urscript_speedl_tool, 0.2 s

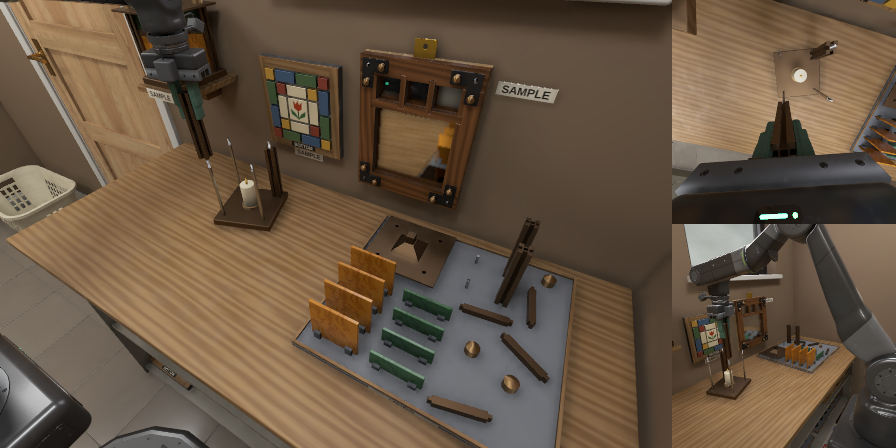R -311 294 703, 0 100 0, 98 0 -21, 24. Base. Camera 596, -2 66 75, 100 3 0

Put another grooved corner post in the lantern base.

speedl(in_tool([-0.001, 0.000, 0.025, 0.04, -0.01, 0.00]), a=5)
rq_move(255)
set_base([0.000, 0.000, 0.00])
